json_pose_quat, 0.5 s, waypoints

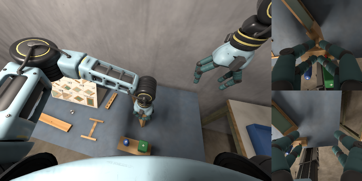R 359 -270 449, 0 0 -100, -34 -94 0, 68, tips 19 -42 131, 19 42 131, -19 42 131, -19 -42 131. L 309 -38 235, -2 -1 -100, -37 -93 1, 6, tips 19 12 131, 19 -11 131, -19 -6 131, -19 9 130. Base. Head 0 55. Camera 125 -2 718, 57 0 -82, 0 -100 0
{"right": {"position": [0.359, -0.270, 0.449], "rotation": [0.001, -0.985, 0.173, -0.002], "gripper": 0.068, "thumb": [0.019, -0.042, 0.131], "index": [0.019, 0.042, 0.131], "middle": [-0.019, 0.042, 0.131], "ring": [-0.019, -0.042, 0.131]}, "left": {"position": [0.309, -0.038, 0.235], "rotation": [0.004, 0.982, -0.188, -0.007], "gripper": 0.006, "thumb": [0.019, 0.012, 0.131], "index": [0.019, -0.011, 0.131], "middle": [-0.019, -0.006, 0.131], "ring": [-0.019, 0.009, 0.130]}, "base": [0.000, 0.000, 0.000], "head": [-0.002, 0.961]}

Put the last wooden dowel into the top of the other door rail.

{"right": {"position": [0.360, -0.270, 0.449], "rotation": [0.001, -0.985, 0.175, 0.000], "index": [0.019, 0.043, 0.131], "middle": [-0.019, 0.043, 0.131]}, "left": {"position": [0.344, -0.001, 0.298], "rotation": [0.004, 0.982, -0.188, -0.008], "gripper": 0.026, "thumb": [0.019, 0.021, 0.131], "index": [0.019, -0.021, 0.131], "middle": [-0.019, -0.020, 0.131], "ring": [-0.019, 0.020, 0.131]}, "head": [0.001, 0.961]}
